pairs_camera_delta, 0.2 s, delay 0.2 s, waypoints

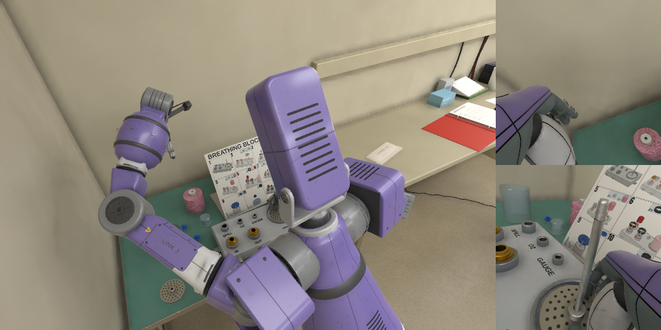R 130 200 1137, -16 94 29, -87 -27 42, 22, tips 17 21 106, 17 73 107, 6 44 68, -10 41 61. L -275 -56 897, 7 79 61, 64 43 -63, 96, tips 15 12 123, 21 -106 124, 4 -106 125, -13 -107 122. Base. Camera 910, -7 -79 -61

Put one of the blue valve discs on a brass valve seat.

R: position x=-5 y=-58 z=-44 rotation rx=+0.1 ry=-0.1 rz=+0.1 grip=-3 thumb thumb_x=+0 thumb_y=+1 thumb_z=+0 index index_x=+0 index_y=-1 index_z=+0 middle middle_x=+0 middle_y=-1 middle_z=+5 ring ring_x=+0 ring_y=+0 ring_z=+4 | L: position x=-2 y=+0 z=+1 rotation rx=+0.1 ry=-0.2 rz=+0.1 | base forward=-1 left=+0 turn_left=+0.0
